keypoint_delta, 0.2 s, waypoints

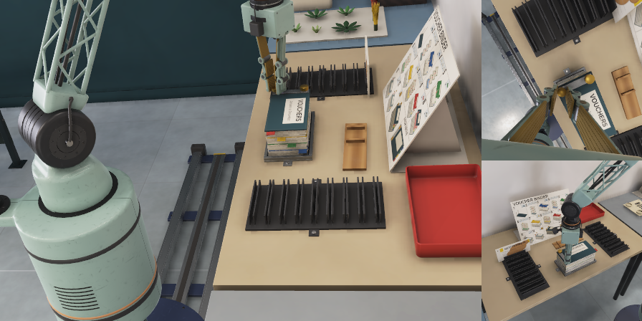R -10 817 1581, -1 100 0, 75 0 -66, 23. Camera 942, -8 56 83, 99 13 0

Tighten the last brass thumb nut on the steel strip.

R500500500524500491478499512
